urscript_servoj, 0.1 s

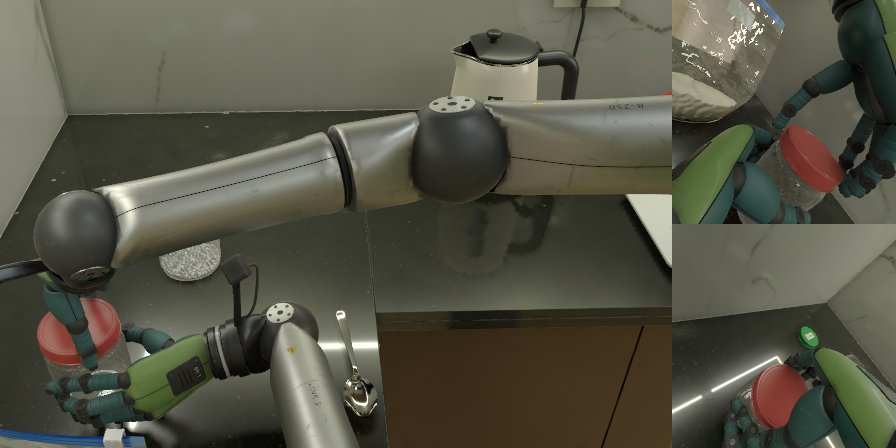R joints 80 -19 -88 35 44 -79 83, 679 137 123, 0 0 -100, 92 -40 0, 88, tips 15 4 125, 22 107 124, 4 107 126, -12 102 122, -28 93 108. L joints 33 -4 -42 61 -62 -87 173, 684 127 69, 96 19 -21, 20 -98 -1, 84, tips 16 0 125, 20 -102 125, 4 -95 126, -13 -95 122, -27 -95 107. Camera 119 432 689, 47 -65 -60, -81 -59 0
servoj([1.4035, -0.3321, -1.5420, 0.6165, 0.7654, -1.3777, 1.4545]) # right
rq_move(21) # right
set_thumb([0.015, 0.004, 0.125]) # right
set_index([0.022, 0.107, 0.124]) # right
set_middle([0.004, 0.107, 0.126]) # right
set_ring([-0.012, 0.102, 0.122]) # right
set_little([-0.028, 0.093, 0.108]) # right
servoj([0.5772, -0.0761, -0.7310, 1.0641, -1.0906, -1.5218, 3.0120]) # left
rq_move(33) # left
set_thumb([0.016, 0.000, 0.125]) # left
set_index([0.020, -0.102, 0.125]) # left
set_middle([0.004, -0.095, 0.126]) # left
set_ring([-0.013, -0.095, 0.122]) # left
set_little([-0.027, -0.095, 0.107]) # left

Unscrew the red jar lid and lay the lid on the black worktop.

servoj([1.4027, -0.3287, -1.5413, 0.6187, 0.7699, -1.3703, 1.4305]) # right
rq_move(64) # right
set_thumb([0.016, 0.017, 0.127]) # right
set_index([0.021, 0.094, 0.128]) # right
set_middle([0.004, 0.099, 0.127]) # right
set_ring([-0.012, 0.099, 0.122]) # right
set_little([-0.028, 0.100, 0.104]) # right
servoj([0.5797, -0.0780, -0.7282, 1.0604, -1.0875, -1.5213, 3.0101]) # left
rq_move(72) # left
set_thumb([0.018, -0.048, 0.118]) # left
set_index([0.020, -0.081, 0.129]) # left
set_middle([0.004, -0.085, 0.126]) # left
set_ring([-0.013, -0.090, 0.122]) # left
set_little([-0.028, -0.096, 0.106]) # left
